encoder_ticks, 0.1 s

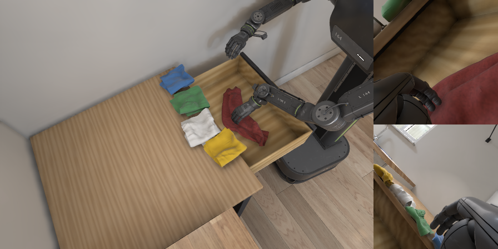R joints -38 44 18 119 113 -21 -75, 410 -316 887, 59 26 -76, 65 40 64, 34, tips 12 16 105, 18 62 105, 3 62 105, -10 63 102, -23 64 92. L joints 47 -2 -100 65 5 -65 96, 475 -106 689, 10 -1 -100, -99 6 -10, 32, tips 13 -17 105, 18 -62 105, 3 -61 106, -11 -62 102, -23 -64 91. Torso joints 734. Base. Camera 873 429 1802, -11 -48 -87, -92 38 -9
1616,2547,2254,3400,3332,1811,1198,34,12,16,105,18,62,105,3,62,105,-10,63,102,-23,64,92,2581,2021,913,2789,2101,1314,3135,32,13,-17,105,18,-62,105,3,-61,106,-11,-62,102,-23,-64,91,734,0,0,2048

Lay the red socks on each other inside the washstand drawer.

1616,2547,2254,3400,3333,1811,1198,34,12,16,105,18,62,105,3,62,105,-10,63,102,-23,64,92,2579,2020,912,2788,2094,1313,3139,32,13,-17,105,18,-63,105,3,-61,105,-11,-63,102,-23,-64,91,734,0,0,2048
